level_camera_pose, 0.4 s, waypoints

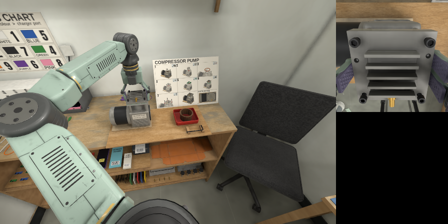R -154 378 521, 0 100 0, 99 0 15, 96. Base. Head -11 42. Camera 553, 0 67 74, 100 0 0
R461595380500600500599500515096 B500500500 E500500

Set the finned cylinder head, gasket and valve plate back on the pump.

R461595380500600500599500515114
